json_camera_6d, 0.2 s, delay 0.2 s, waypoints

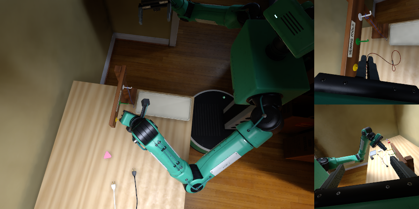R -11 -359 861, -2 97 -26, -98 3 21, 110. L -124 43 884, -40 -25 88, 81 36 47, 4. Camera 1222, 0 -32 -95
{"right": {"position": [-0.011, -0.359, 0.861], "rotation": [-0.210, -0.256, -0.944, -0.978, 0.032, 0.209], "gripper": 0.110}, "left": {"position": [-0.124, 0.043, 0.884], "rotation": [0.434, -0.899, -0.057, 0.808, 0.360, 0.467], "gripper": 0.004}}

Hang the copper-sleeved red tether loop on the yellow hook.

{"right": {"position": [-0.011, -0.359, 0.861], "rotation": [-0.209, -0.256, -0.944, -0.978, 0.032, 0.207], "gripper": 0.110}, "left": {"position": [-0.136, 0.050, 0.907], "rotation": [0.475, -0.879, 0.048, 0.712, 0.416, 0.566], "gripper": 0.000}}
